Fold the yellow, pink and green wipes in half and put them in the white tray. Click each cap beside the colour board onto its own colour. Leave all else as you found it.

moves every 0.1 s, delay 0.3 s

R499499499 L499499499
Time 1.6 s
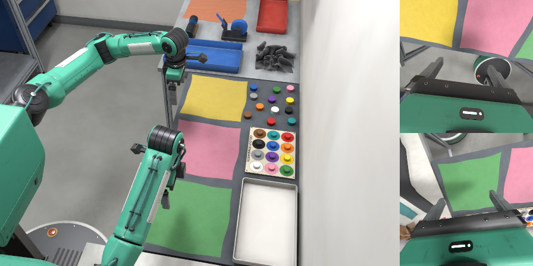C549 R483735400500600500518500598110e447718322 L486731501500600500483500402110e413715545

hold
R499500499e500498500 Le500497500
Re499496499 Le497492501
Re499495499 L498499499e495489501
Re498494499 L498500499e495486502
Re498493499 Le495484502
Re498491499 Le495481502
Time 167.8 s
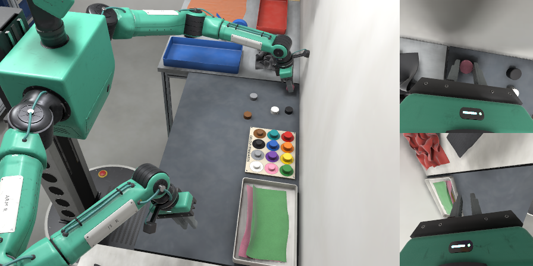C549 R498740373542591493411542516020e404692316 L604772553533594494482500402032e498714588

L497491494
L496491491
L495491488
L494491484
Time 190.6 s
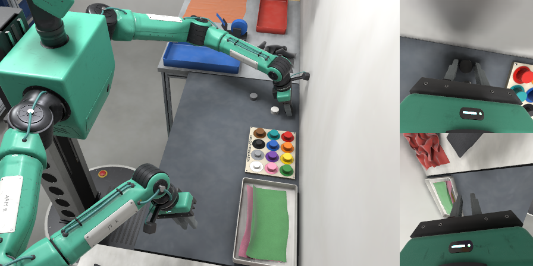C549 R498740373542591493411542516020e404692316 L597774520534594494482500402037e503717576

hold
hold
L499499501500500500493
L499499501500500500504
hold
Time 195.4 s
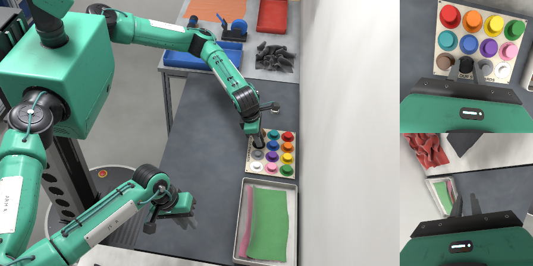C549 R498740373542591493411542516020e404692316 L562770475534594494482500402031e506721562

L500504501
L499504501
L499506501
L499507501
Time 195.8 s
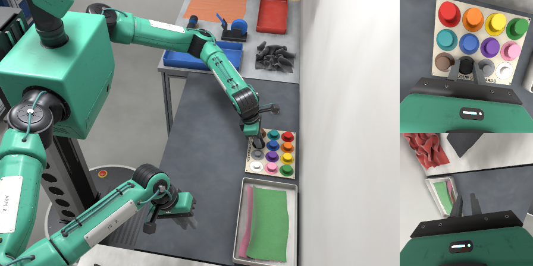C549 R498740373542591493411542516020e404692316 L562772474534594494482500402031e506722562

L499507501
hold
hold
hold
hold
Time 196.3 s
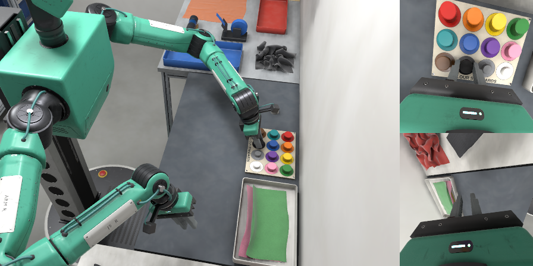C549 R498740373542591493411542516020e405692316 L562772475534594494482500402031e505722562

hold
L499504501
L499501501
L499499501
L499498501
L499497501
hold
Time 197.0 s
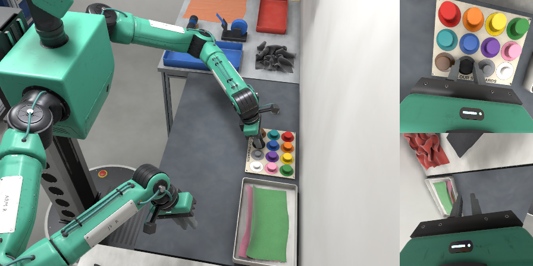C549 R498740373542591493411542516020e405692316 L562772475534594494482500402031e506722562

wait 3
L499496501500499500510
hold
L499497501501500500500
hold
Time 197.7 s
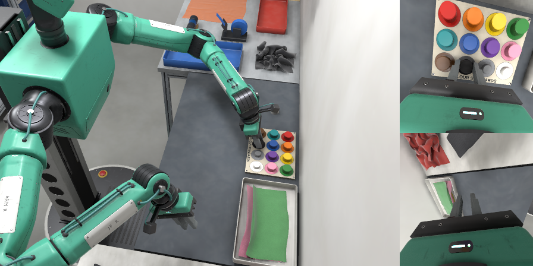C549 R498740373542591493411542516020e404692316 L562772475533594493482500402031e505722563

L500500501
L500498501
L499495501
L499492501
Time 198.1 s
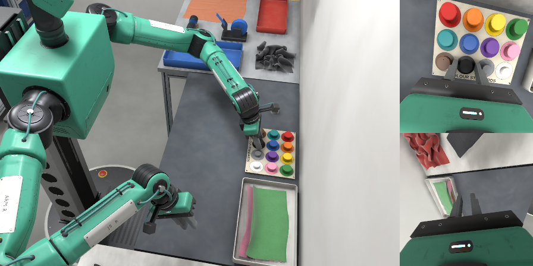C549 R498740373542591493411542516020e404692316 L562771475534594494482500402041e506722562

L499490502
L499491502
L499492504
L499491507
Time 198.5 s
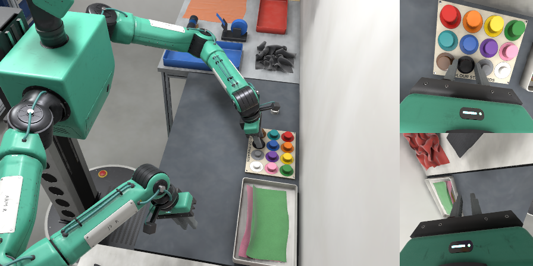C549 R498740373542591493411542516020e404692316 L562769475534594494482500402041e506721562

L499490511
L499490517
L500491523
L500492529e494493524
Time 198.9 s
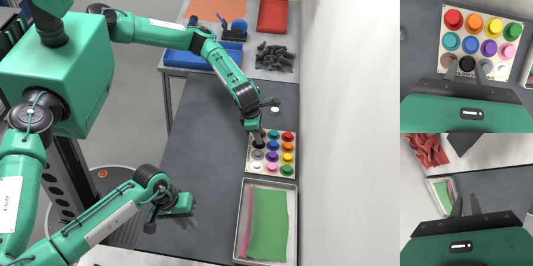C549 R498740373542591493411542516020e404692316 L562765477534594494482500402041e506719565

L499493535e492492528
L499493540
L500495544500500500503
L500497548
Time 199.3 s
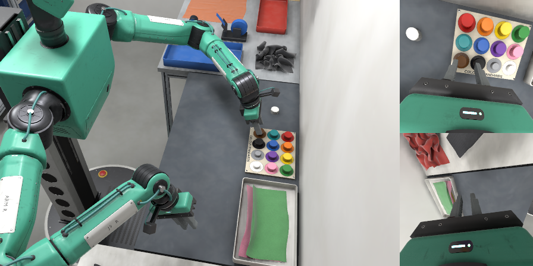C549 R498740373542591493411542516020e404692316 L562762488534594494482500402041e503717575

L500499549
L500501550
L500502548e479492533
L499505546e479492530
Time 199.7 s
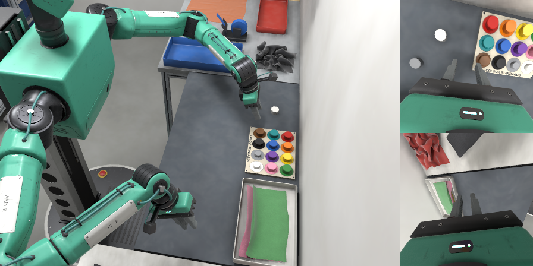C549 R498740373542591493411542516020e404692316 L563761505534594494482500402044e498715586

L499506542e480493526
L500507537
L500508531
L500510525
